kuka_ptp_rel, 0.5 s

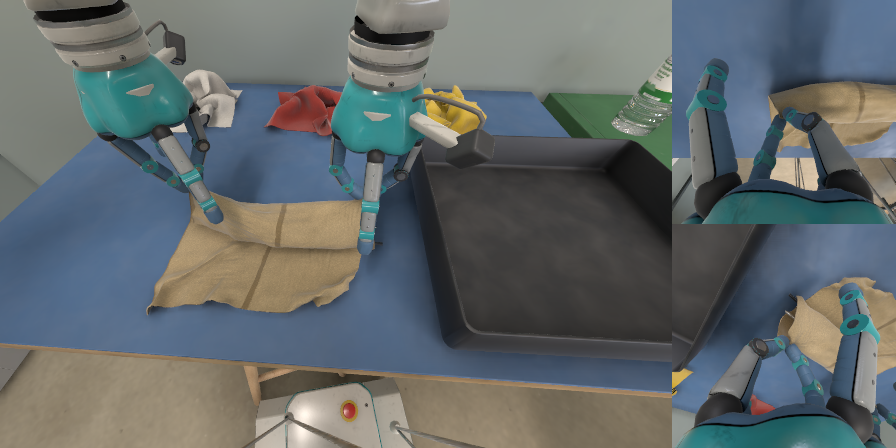R joints 79 34 -93 109 77 -71 20, 358 -82 66, 0 0 -100, 28 96 0, 0, tips 0 -1 123, 75 0 122, 0 11 122, -76 0 122. L joints 69 40 -80 105 -105 79 22, 404 129 74, 0 0 -100, 54 -84 0, 0, tips 0 7 125, 75 0 122, 0 -5 127, -75 0 122. Torso joints 491. Base. Head -9 52. Camera 151 -11 278, 61 -9 -79, -15 -99 0

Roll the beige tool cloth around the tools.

R: PTP_REL {A1 0.36, A2 0.35, A3 0.75, A4 -2.64, A5 1.64, A6 -0.09, A7 -3.27}
L: PTP_REL {A1 0.25, A2 -0.93, A3 -0.06, A4 -3.18, A5 0.28, A6 -0.67, A7 -4.14}
